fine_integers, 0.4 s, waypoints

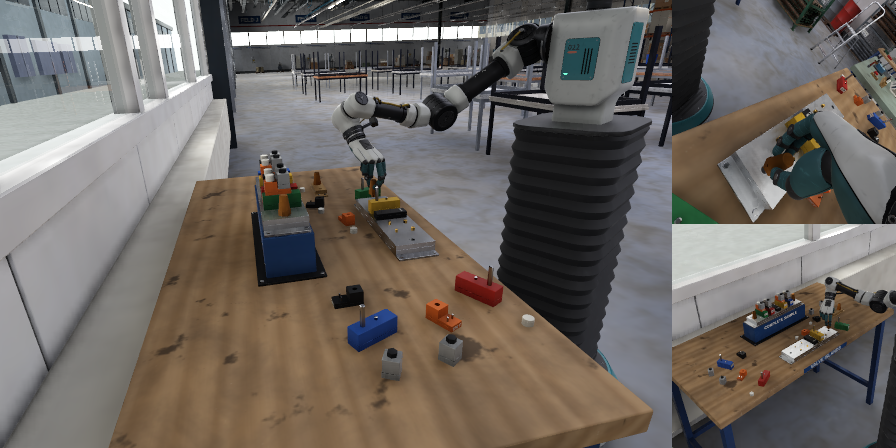R 502 -385 962, 0 1 -100, 7 100 1, 14, tips 15 33 124, 25 61 125, 7 63 125, -10 42 56, -22 42 51. Base. Camera 1407 452 1327, -62 -69 -37, -74 68 -4
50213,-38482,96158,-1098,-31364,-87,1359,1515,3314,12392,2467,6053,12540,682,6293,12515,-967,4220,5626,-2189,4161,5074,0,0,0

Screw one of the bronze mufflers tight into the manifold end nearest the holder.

50306,-38621,95320,-1328,-31424,-122,0,1727,5287,11724,2237,5032,12139,616,5272,12097,-1021,4278,5570,-2127,4082,5117,-23,-36,-1
